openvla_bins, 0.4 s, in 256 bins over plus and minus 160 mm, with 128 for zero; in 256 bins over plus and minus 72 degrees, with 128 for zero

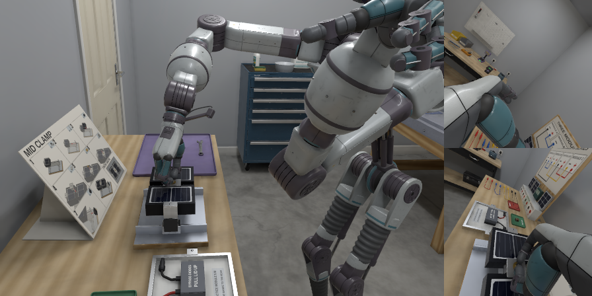R -149 97 985, -2 92 39, -34 36 -87, 0, tips 25 44 133, 27 71 136, 9 54 83. L 156 -130 404, -88 36 -31, -44 -35 83, 119, tips 21 14 152, 30 -130 154, 6 -130 154. Base. Camera 612, 3 -92 -39

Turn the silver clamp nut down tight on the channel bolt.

128 128 128 126 170 146 0 128 128 128 128 128 128 128 129 126 128 128 128 128 128 128 255 128 128 128 128 128 128 128 128 128 128 128 128
